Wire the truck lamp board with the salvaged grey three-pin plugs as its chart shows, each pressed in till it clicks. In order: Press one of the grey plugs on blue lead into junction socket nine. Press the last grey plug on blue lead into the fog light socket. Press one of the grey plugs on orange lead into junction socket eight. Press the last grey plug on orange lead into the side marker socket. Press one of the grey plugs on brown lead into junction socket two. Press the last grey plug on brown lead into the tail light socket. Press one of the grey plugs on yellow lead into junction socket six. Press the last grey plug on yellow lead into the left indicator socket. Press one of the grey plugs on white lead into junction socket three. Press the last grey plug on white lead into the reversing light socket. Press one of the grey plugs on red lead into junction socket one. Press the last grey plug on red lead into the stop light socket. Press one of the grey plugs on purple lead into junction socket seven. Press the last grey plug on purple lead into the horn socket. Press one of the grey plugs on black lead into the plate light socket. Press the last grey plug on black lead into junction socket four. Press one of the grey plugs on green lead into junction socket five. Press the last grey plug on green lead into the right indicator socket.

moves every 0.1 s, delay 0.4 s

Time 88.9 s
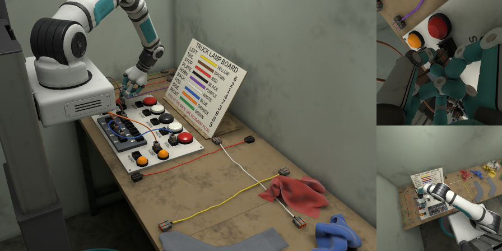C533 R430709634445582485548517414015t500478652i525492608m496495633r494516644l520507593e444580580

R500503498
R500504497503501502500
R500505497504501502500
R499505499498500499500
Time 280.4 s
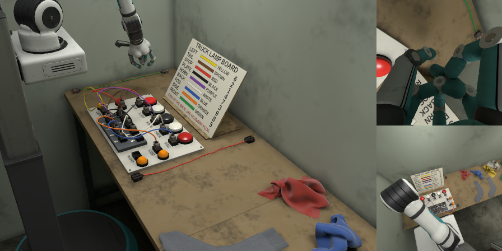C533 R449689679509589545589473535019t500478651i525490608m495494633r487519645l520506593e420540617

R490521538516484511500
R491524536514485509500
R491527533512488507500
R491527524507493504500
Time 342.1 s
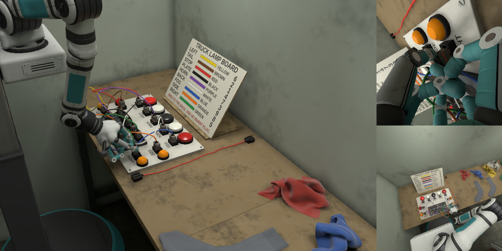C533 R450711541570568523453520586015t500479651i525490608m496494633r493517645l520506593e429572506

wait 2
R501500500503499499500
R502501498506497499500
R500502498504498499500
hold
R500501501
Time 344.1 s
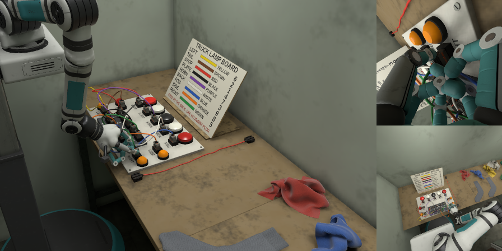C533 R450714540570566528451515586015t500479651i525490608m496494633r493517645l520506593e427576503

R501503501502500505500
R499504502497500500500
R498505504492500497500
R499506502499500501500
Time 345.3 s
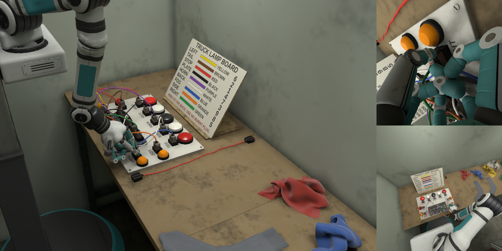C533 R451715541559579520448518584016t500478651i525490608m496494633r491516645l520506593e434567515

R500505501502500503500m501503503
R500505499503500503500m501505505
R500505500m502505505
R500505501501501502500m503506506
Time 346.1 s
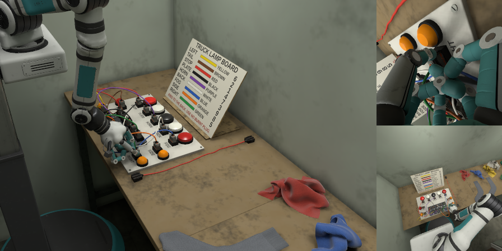C533 R451716541558579521448515584016t500479651i525490608m495494632r491516645l520506593e433567514

R500498501
R500498501
hold
hold
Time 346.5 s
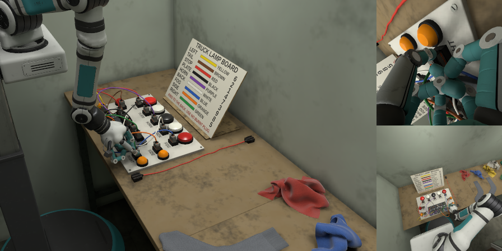C533 R451715541557579521448515584016t500479651i525490608m496494633r491517645l520506593e433567514

R499498500
hold
R499498501m500499499
Rm499499498
Rm499498497
Rm499499498
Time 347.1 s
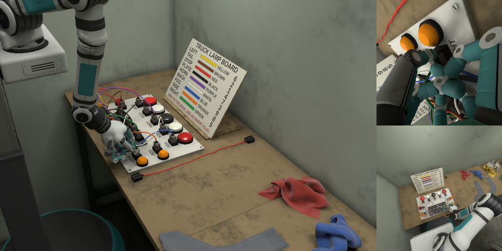C533 R451715541557580521448514584015t500480651i525490608m496495634r492518646l520506593e433566515

Rt500503496m500500501r499498498
Rt500489498r495506499
Rt500487499r495506499
R499498500t500485500r495506499
Rt500486499r497503501
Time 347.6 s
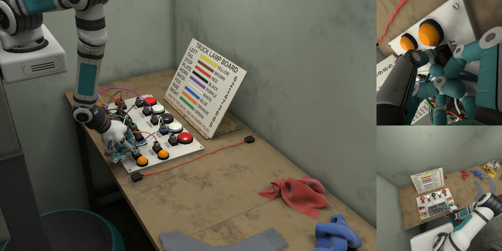C533 R451715541557580521448514584016t500479651i525490608m495494632r492518646l520506593e433566515

Rt500492498r498499502
Rt500502497r499497502
Rt500507497
hold
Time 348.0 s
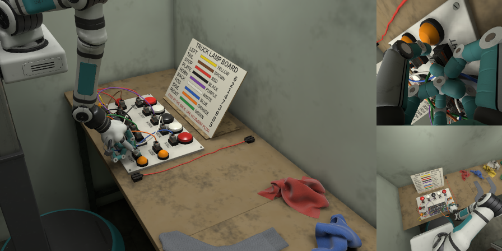C533 R451714541557580521448514584030t500465649i525490608m496494634r488523644l520506593e433565515

Rt500503500r499499501
Rt500500501
Rt500499501
hold
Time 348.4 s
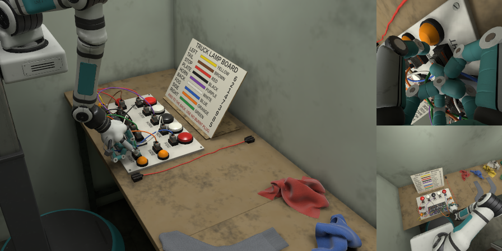C533 R451715541557580521448514584029t500465646i525490608m496494634r486521646l520506593e433565515

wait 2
R494492497
R488484492
R486477483
R489473475
R502475466
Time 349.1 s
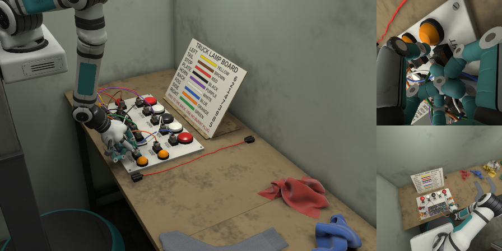C533 R451715541557580521448514584029t500465647i525490608m496494634r486520647l520506593e433565515

R515478461
R524477462499499501500
R527474466499500502500
R529468474498500504500
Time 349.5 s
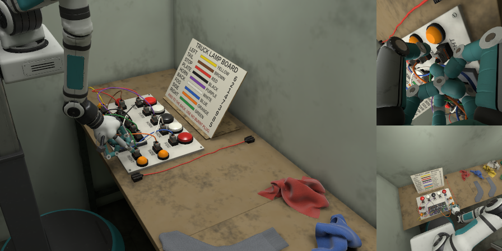C533 R446705534557580521448515584028t500465647i525490608m496494634r485520647l520506593e423555509

R531463481497500506500
R532461484496500506500
R531461485496500506500
R530462486497500506500
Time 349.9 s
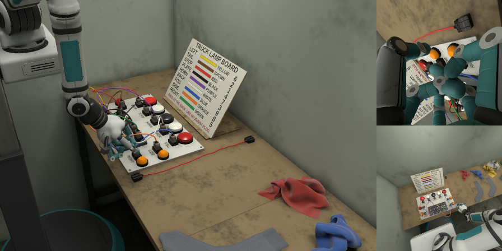C533 R455695517556580521448514584029t500465647i525490608m496494634r485520647l520506593e414543511

R529464486497500506500
R524469488497500505500
R519475491498501504500
R510485495
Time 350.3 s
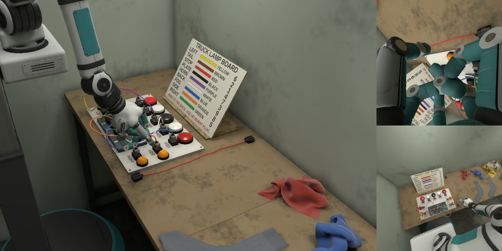C533 R469679509548586516446514583029t500465647i525490608m496494634r485520647l520506593e409530524

hold
hold
hold
Rt500498501i501500503m502503502r499502501l499500505
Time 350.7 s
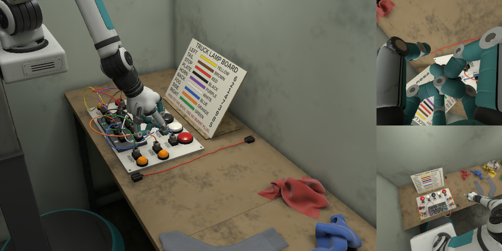C533 R480664503541590512446513583029t500465647i525490608m496494634r485520647l520506593e407525531

Rt500486504i508498519m514519513r490513504l486496530
Rt500469505i529491537m533545521r477532506l448483556
Rt500454500i552484534m548567512r467545500l416473550
Rt500459496i549486519m544561500r471540495l417473527
Rl437480501
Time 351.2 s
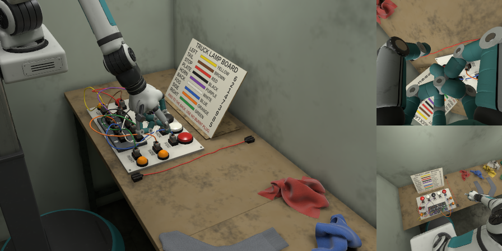C533 R480664503541590513446513583029t500464647i525490610m497496635r485521647l519506596e407525531

Ri515496499l465489494
Rm505507497
hold
Rl498499499
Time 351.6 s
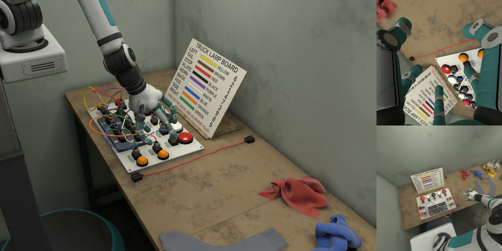C533 R480664503541590513446513583133t500420650i570477648m539554653r455561651l449484653e407525531

hold
hold
hold
hold
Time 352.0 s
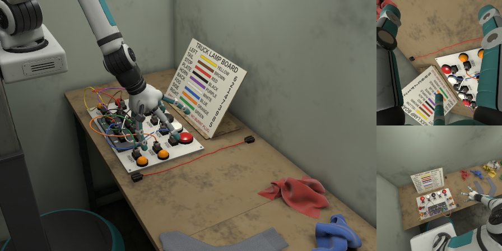C533 R480664503541590513446513583158t500410647i586473647m552572647r448572647l415473647e407525531

hold
hold
hold
hold
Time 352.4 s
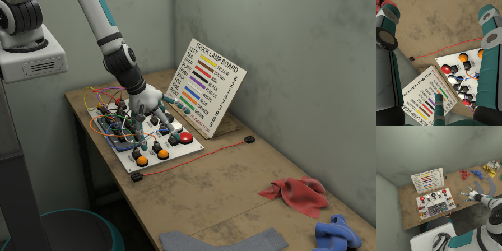C533 R480664503541590513446513583158t500410647i586473647m553573647r447572647l414472647e407525531

hold
hold
hold
hold
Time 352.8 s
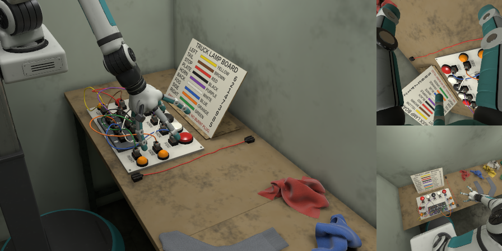C533 R480664503541590513446513583158t500410647i586473647m553573647r447572647l414472647e407525531

done
